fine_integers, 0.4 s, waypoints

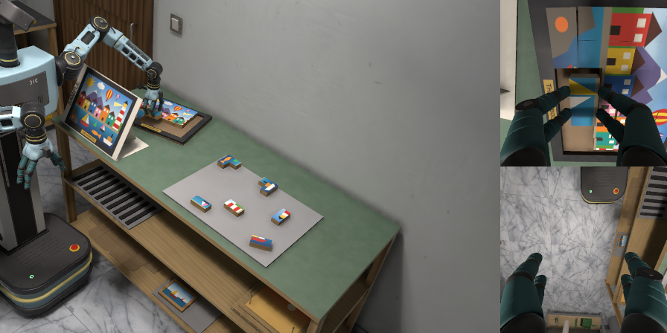R 462 -191 290, 0 0 -100, 0 100 0, 112, tips 19 -66 131, 19 66 131, -19 66 131, -19 -66 131. L 182 615 71, 0 0 -100, -19 98 0, 35, tips 18 26 130, 19 -25 131, -19 -25 131, -19 26 131. Base. Camera 1572 -872 1301, -38 71 -59, 82 56 15
46167,-19134,28988,-4,-31391,12,11170,1858,-6585,13116,1857,6568,13122,-1857,6568,13122,-1857,-6569,13122,18241,61482,7135,2945,-31261,44,3462,1839,2600,13049,1857,-2483,13066,-1857,-2506,13058,-1857,2567,13057,0,0,0

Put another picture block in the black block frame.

46142,-19131,29004,-8,-31395,0,11170,1858,-6583,13116,1857,6567,13123,-1857,6567,13123,-1857,-6567,13122,17997,61518,6046,2947,-31263,45,2052,1839,1851,12890,1857,-1173,12733,-1857,-1310,12731,-1857,1255,12711,-63,15,0
